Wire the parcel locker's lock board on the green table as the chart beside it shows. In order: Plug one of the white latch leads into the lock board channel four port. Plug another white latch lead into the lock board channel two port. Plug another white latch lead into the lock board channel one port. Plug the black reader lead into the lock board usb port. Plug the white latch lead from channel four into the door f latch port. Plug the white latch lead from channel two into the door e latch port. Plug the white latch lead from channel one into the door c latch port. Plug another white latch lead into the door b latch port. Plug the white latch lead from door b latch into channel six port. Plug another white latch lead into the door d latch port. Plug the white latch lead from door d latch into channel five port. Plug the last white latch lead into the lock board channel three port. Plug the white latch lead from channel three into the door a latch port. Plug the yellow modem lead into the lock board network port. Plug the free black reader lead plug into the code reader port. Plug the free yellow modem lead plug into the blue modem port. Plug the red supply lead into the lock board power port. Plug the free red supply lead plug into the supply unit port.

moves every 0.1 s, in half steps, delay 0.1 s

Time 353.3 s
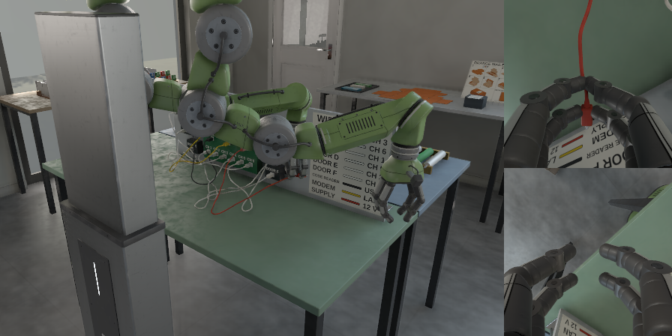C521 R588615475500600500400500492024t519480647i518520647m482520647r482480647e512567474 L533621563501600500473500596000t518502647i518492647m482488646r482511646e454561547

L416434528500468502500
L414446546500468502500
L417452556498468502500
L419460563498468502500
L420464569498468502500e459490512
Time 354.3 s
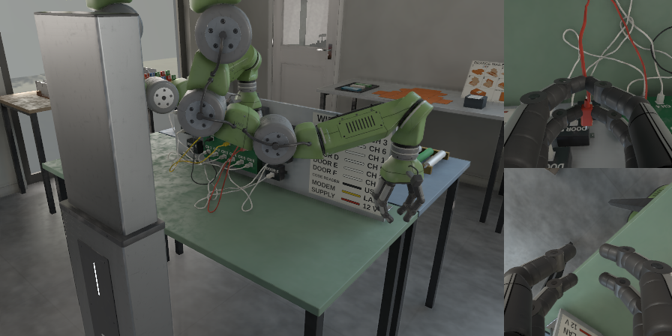C521 R588615475500600500400500492024t519480647i518520647m482520647r482480647e512567474 L496599589501600500429501571000t518502647i518492647m482488646r482511646e431558551

L456476588502492500500
L491484581502496500500
L522494564
L532498543
L524500526
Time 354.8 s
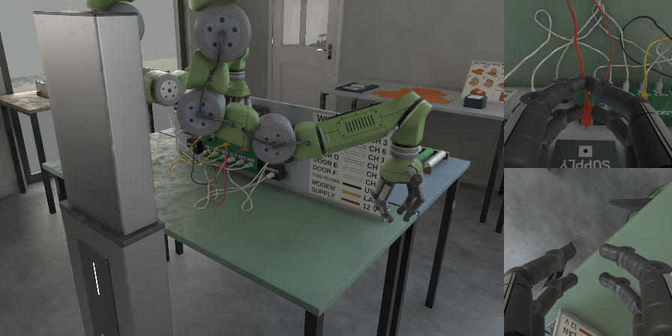C521 R588615475500600500400500492024t519480647i518520647m482520647r482480647e512567474 L489594610501600501424501565000t518502647i518492647m482488646r482511646e434554560

L511500511
hold
hold
hold
hold
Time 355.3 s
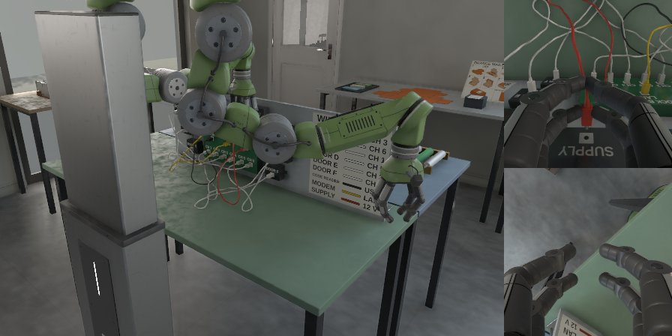C521 R588615475500600500400500492024t519480647i518520647m482520647r482480647e512567474 L492594613501600501424500565000t518502647i518492647m482488646r482511646e437554563

hold
L503496506
L507492509502500498500
L507494511
L505498508
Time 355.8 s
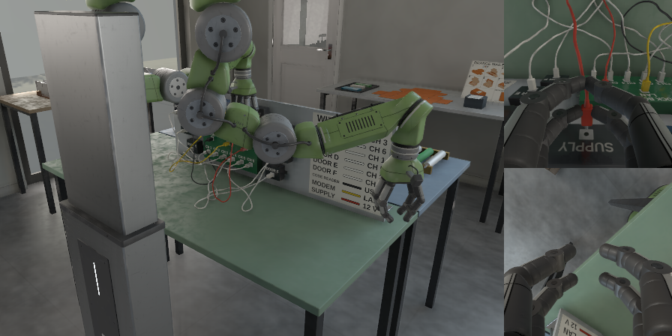C521 R588615475500600500400500492024t519480647i518520647m482520647r482480647e512567474 L494594615501600502424500565000t518502647i518492647m482488646r482511646e438553563

L505498508
L503498508
L503498508
L503496506502500498500t500467475
L505496508504500498500
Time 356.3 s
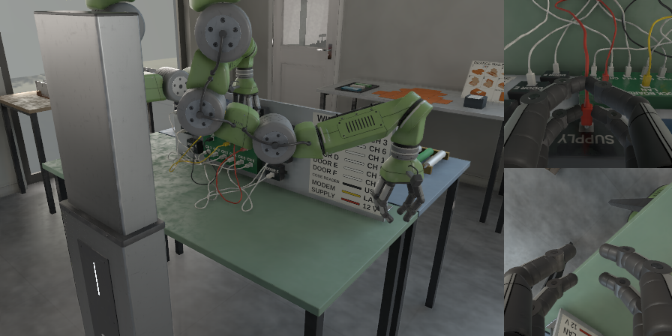C521 R588615475500600500400500492024t519480647i518520647m482520647r482480647e512567474 L495593617502600502424500565000t518501647i518492647m482488646r482511646e440553565

L505496510504500498500
L505496510504500498500
L507498509504500496500
L507498509504500496500
L507494511504498496500
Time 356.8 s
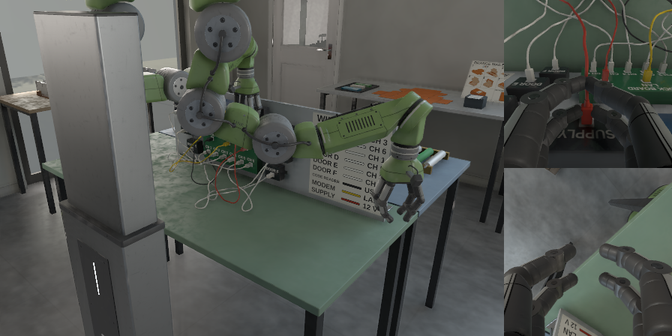C521 R588615475500600500400500492024t519480647i518520647m482520647r482480647e512567474 L496594618503600504425500566000t518502647i518493647m482488646r482511646e440554566

L509496513504498496500
L511496515506500495500
hold
hold
hold
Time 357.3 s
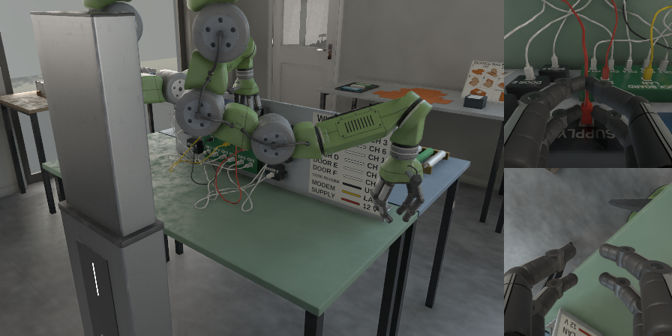C521 R588615474500600501400501491024t519480647i518520647m482520647r482480647e512567474 L496594618505600506425499566000t518502647i518493647m482488646r482511646e440555566

L505496510
L500496502
L498496500
L496496496
hold
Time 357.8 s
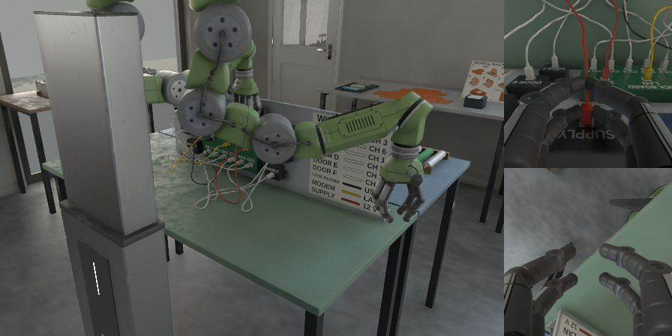C521 R588615475500600500400500492024t519480647i518520647m482520647r482480647e512567474 L496594618505600507425500566000t518502647i518493647m482488646r482511646e439556564

hold
hold
Lt500474482i500541471m500539475r500462475
L498498500t500509504i500505499m500505501r500496501
L498496500t500555505i500453505m500457506r500544506
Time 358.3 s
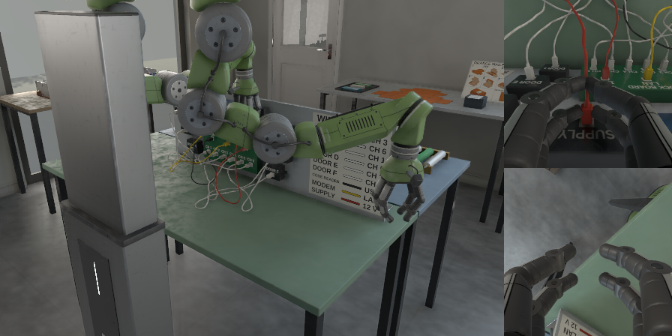C521 R588615475500600500400500492024t519480647i518520647m482520647r482480647e512567474 L496594618505600507425500566000t518502647i518493647m482487646r482511646e439556564

Lt500569500i500435500m500443501r500562500
L498498500t500560496i500436498m500437495r500565495
L498498500t500530493m500465493r500535493
L494490497498500500500m500487496r500512496
L489484491
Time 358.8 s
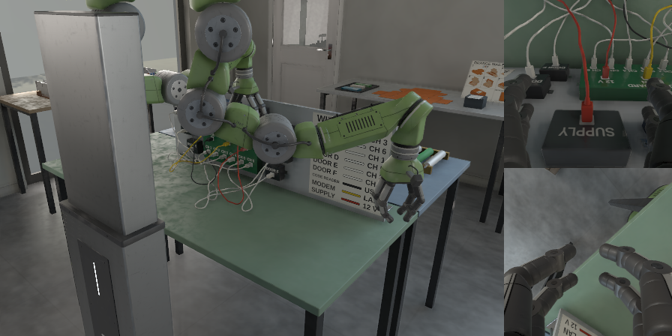C521 R588615475500600500400500492024t519480647i518520647m482520647r482480647e512567474 L496593618505600507425500566126t518574647i518427647m482425646r482575646e439555564

L480472480498498502500r500499500
L469464467496500502500
L454464452494500505500e469482473
L439474449494502505500t500499500e463496467
L431492492494504505500e471504489
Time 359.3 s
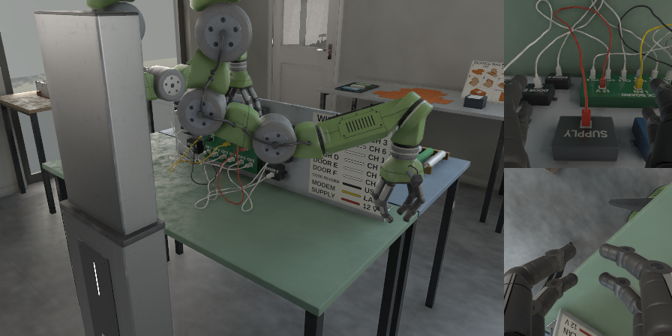C521 R588615475500600500400500492024t519480647i518520647m482520647r482480647e512566474 L487585609503600504425500566126t518575646i518426647m482426647r482574646e432552558

L427510543494506505500e483504514
L420518575494512505500e489504531
Re502500500 L413518580496516504500e485508533
L402512571498522502500e476506524
L393508558500526502500
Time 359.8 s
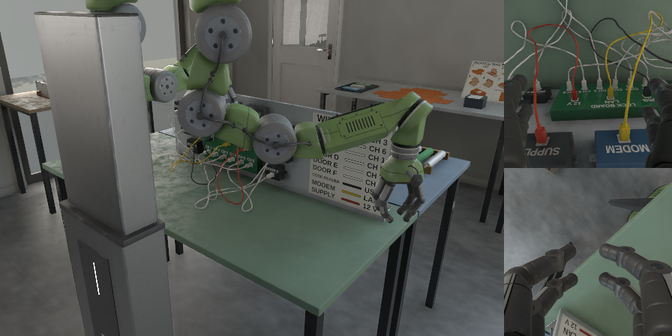C521 R589615476500600500400500491024t519480647i518520647m482520647r482480647e512567474 L467588624501600500433501574126t518574646i518426647m482426647r482574646e427553564

L385512542500528502500
L385520534502530500500
L386530530502530500500e466526497
Re502498500 L390540526500530502500e468524497
L391546522500530502500
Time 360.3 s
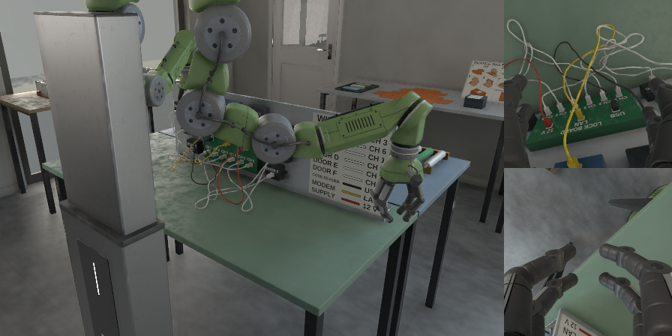C521 R588615475500600500400500492024t519480647i518520647m482520647r482480647e512566474 L438595634501600499455501589126t518574646i518426647m482426647r482574646e418558564

L393548518502530502500e471526491
L393550514502532502500e471518489
Re500498500 L395550511502532502500e473516494
L401548511502528502500
L409544512502524502500
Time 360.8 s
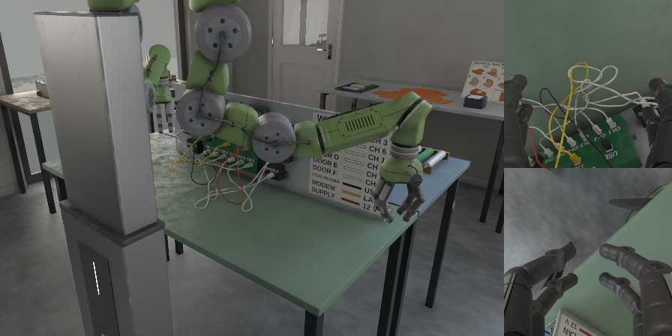C521 R588615475500600500400500492024t519480647i518520647m482520647r482480647e512566474 L411607638501600499480501598126t518574646i518426647m482426647r482574646e411564564

L425538511500522502500
L440530507500518502500
L458518506502512500500
L472512502502506500500
L486504499
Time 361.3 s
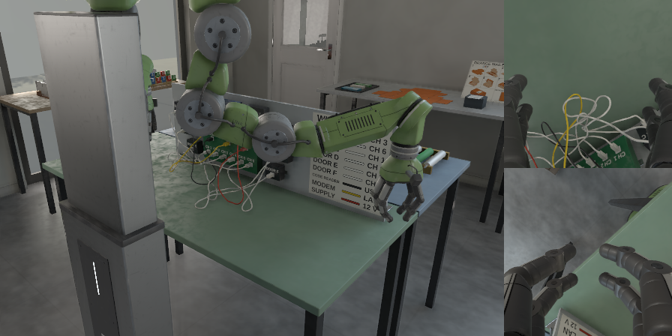C521 R588615476500600500400500492024t519480647i518520647m482520647r482480647e512566474 L397615640501600500493501600126t518574646i518426647m482426647r482574646e407569566

L496500498
hold
hold
hold
hold
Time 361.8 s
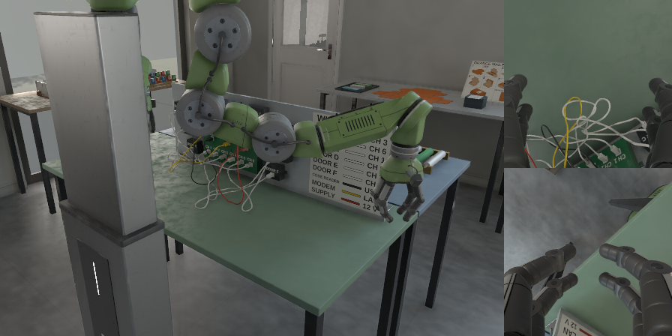C521 R588615475500600500400500492024t519480647i518520647m482520647r482480647e512566474 L397615640501600500493500600126t518574646i518426647m482426647r482574646e407569566

L500500498
hold
hold
hold
hold
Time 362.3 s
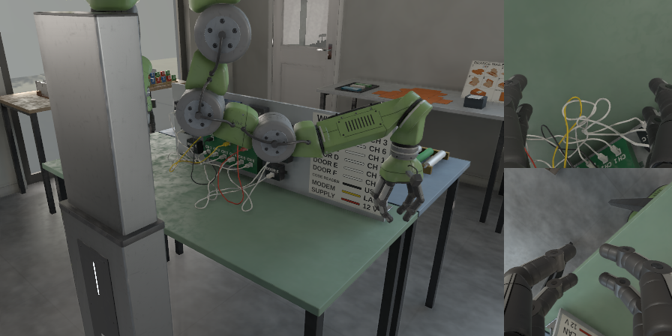C521 R588615475500600500400500492024t519480647i518520647m482520647r482480647e512566474 L397615640501600500493500600126t518574646i518426647m482426647r482574646e407569566

done
